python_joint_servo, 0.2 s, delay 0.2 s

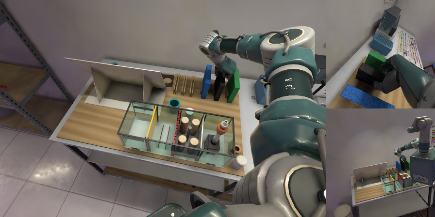R joints 87 56 -121 56 73 -80 141, 518 -596 136, 14 -11 -98, -64 -77 0, 23, tips 15 20 124, 15 73 125, 6 43 74, -10 40 66, -21 39 59. Torso joints 776. Base. Head -28 54. Camera 118 -40 707, 51 -27 -82, -47 -88 0
arm.servo_j([1.517, 0.985, -2.108, 0.980, 1.275, -1.402, 2.461])
arm.gripper.move(0.023)
arm.move_thumb(0.015, 0.020, 0.124)
arm.move_index(0.015, 0.073, 0.125)
arm.move_middle(0.006, 0.043, 0.074)
arm.move_ring(-0.010, 0.040, 0.066)
arm.move_little(-0.021, 0.039, 0.059)
torso.move(0.776)
base.move(0.000, 0.000, 0.000)
head.move(-0.490, 0.949)

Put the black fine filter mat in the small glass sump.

arm.servo_j([1.517, 0.986, -2.109, 0.981, 1.275, -1.402, 2.462])
arm.gripper.move(0.013)
arm.move_thumb(0.015, 0.027, 0.124)
arm.move_index(0.015, 0.066, 0.125)
arm.move_ring(-0.010, 0.039, 0.066)
arm.move_little(-0.022, 0.039, 0.060)
